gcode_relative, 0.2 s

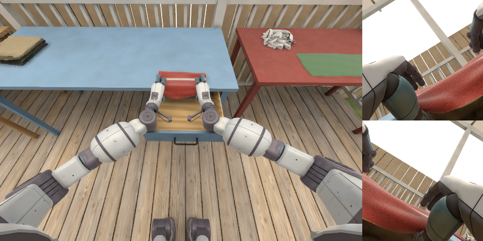R 793 -100 811, 83 7 -56, 55 4 83, 69, tips 22 13 154, 30 102 155, 6 103 154. L 790 107 810, 82 -10 -56, -56 6 -83, 68, tips 21 -13 153, 30 -102 155, 6 -102 154. Base. Head 0 58. Camera 199 0 1393, 53 0 -85, 0 -100 0

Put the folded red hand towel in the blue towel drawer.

T1 G91 G1 X-1.9 Y0.0 Z2.7 A0.0 B-0.5 C0.0 S50.3
T1 M100 (thumb) 1.1 18.6 -1.9
T1 M100 (index) 0.0 -10.6 -1.1
T1 M100 (middle) 0.0 -3.3 -1.0
T2 G91 G1 X-2.6 Y0.0 Z2.4 A0.0 B-0.4 C0.0 S63.2
T2 M100 (thumb) 0.1 0.4 0.0
T2 M100 (index) 0.0 0.7 0.0
T2 M100 (middle) 0.0 1.0 0.0
